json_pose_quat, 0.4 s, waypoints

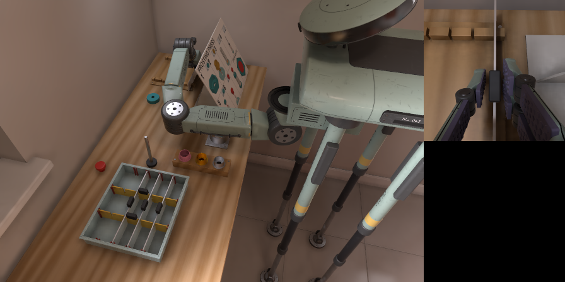R 660 -458 56, 0 -64 -77, -100 0 0, 20. Base. Camera 289 761 910, 16 -65 -74, -97 -24 0
{"arm": {"position": [0.660, -0.458, 0.056], "rotation": [0.240, 0.666, -0.665, 0.239], "gripper": 0.020}, "base": [0.000, 0.000, 0.000]}

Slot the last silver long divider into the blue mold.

{"arm": {"position": [0.660, -0.458, 0.055], "gripper": 0.000}}
